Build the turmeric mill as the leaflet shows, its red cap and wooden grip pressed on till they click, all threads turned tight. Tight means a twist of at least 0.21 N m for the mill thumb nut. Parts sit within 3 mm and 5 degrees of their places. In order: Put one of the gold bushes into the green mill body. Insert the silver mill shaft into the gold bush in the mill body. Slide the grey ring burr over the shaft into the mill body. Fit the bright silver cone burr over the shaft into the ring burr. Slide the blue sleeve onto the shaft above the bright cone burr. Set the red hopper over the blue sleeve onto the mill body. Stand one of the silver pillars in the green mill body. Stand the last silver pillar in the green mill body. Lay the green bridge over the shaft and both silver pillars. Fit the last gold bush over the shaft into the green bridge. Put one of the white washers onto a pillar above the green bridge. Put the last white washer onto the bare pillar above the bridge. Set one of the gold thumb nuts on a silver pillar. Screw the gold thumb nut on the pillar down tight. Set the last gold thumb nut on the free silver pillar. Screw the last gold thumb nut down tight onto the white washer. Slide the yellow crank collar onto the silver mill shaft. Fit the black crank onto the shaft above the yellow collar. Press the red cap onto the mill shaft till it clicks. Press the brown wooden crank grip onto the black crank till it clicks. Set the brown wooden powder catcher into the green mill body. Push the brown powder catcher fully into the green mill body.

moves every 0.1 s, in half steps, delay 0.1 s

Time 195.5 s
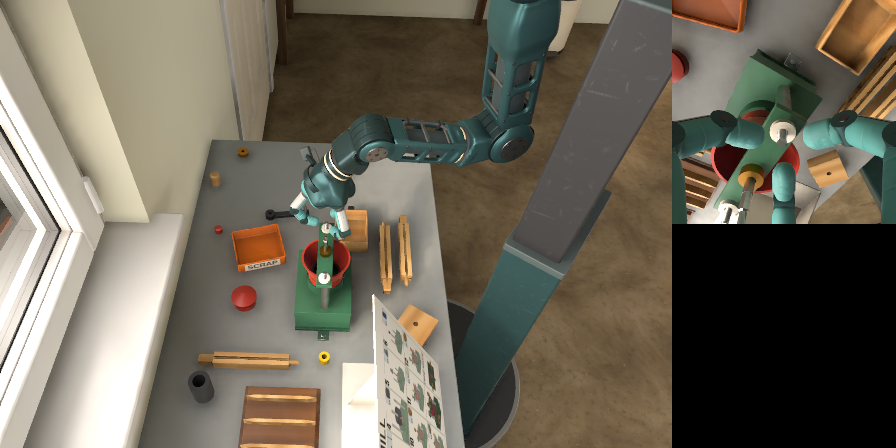C550 R499706424500600499600500499034t500475636i522513636m479512637e578663444

R500482500
hold
hold
hold
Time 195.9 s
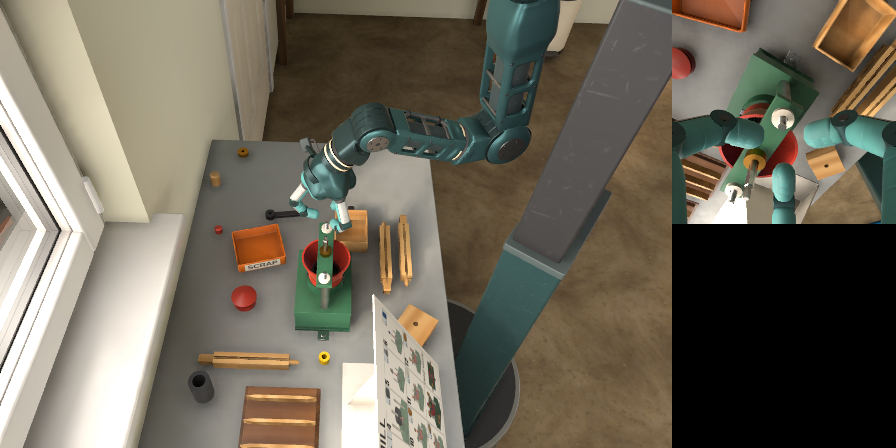C550 R499703424500600499600500499034t500474636i522513637m478513637e577663444

Rt500498502i502501502m498501502
Rt500486511i512507511m487507511
Rt500467517i531518517m469518517
Rt500454513i541524513m458524513
Rt500462505i537521504m463521504
Rt500474499i522513499m477513499
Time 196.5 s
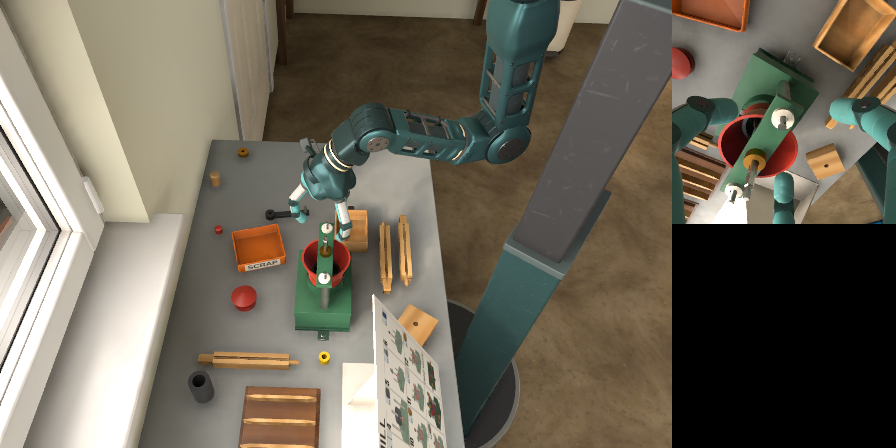C550 R499703424500600499600500499116t500434654i558533655m443533655e577663444

Ri510506498m490506498
Rt500494499
hold
R500494504500502500500t500510500i496497500m505497500
